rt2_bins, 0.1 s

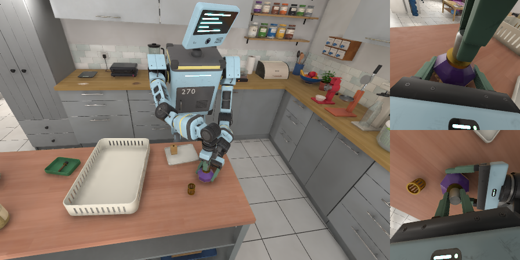R 606 -66 90, 0 1 -100, -76 65 0, 25. L 611 -70 26, 64 -67 -37, -72 -69 0, 80. Base. Camera 1198 -322 744, -79 24 -57, 25 97 6

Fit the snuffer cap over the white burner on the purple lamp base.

0 128 128 128 128 128 148 169 128 128 128 128 128 128 92 128 128 128
